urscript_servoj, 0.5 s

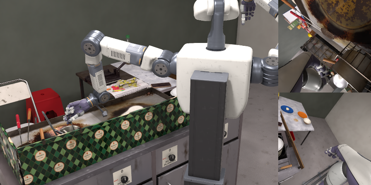R joints 109 20 -70 72 -111 97 -132, 642 -82 800, 0 0 -100, 100 0 0, 96, tips 15 -12 123, 21 106 124, 4 106 125, -13 107 122, -28 104 102. L joints 8 107 -82 105 55 -85 64, -34 688 425, -99 5 -9, -8 -93 36, 0, tips 14 -38 124, 23 -51 126, 5 -52 124, -10 -43 56, -22 -42 51. Torso joints 835. Base. Camera -1330 -143 1236, 86 30 -41, 31 -95 -4
servoj([1.8966, 0.3459, -1.2261, 1.2645, -1.9286, 1.6918, -2.2973]) # right
rq_move(0) # right
set_thumb([0.015, -0.012, 0.123]) # right
set_index([0.021, 0.106, 0.124]) # right
set_middle([0.004, 0.106, 0.125]) # right
set_ring([-0.013, 0.107, 0.122]) # right
set_little([-0.028, 0.104, 0.102]) # right
servoj([0.1425, 1.8621, -1.4303, 1.8290, 0.9650, -1.4769, 1.1252]) # left
rq_move(255) # left
set_thumb([0.014, -0.038, 0.124]) # left
set_index([0.023, -0.051, 0.126]) # left
set_middle([0.005, -0.052, 0.124]) # left
set_ring([-0.010, -0.043, 0.056]) # left
set_little([-0.022, -0.042, 0.051]) # left
set_torso([0.835])
set_base([0.000, 0.000, 0.0000])

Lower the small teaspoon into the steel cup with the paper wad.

rq_move(212) # left
set_thumb([0.015, -0.027, 0.124]) # left
set_index([0.023, -0.066, 0.125]) # left
set_middle([0.005, -0.064, 0.125]) # left
set_ring([-0.010, -0.042, 0.058]) # left
set_little([-0.022, -0.041, 0.052]) # left
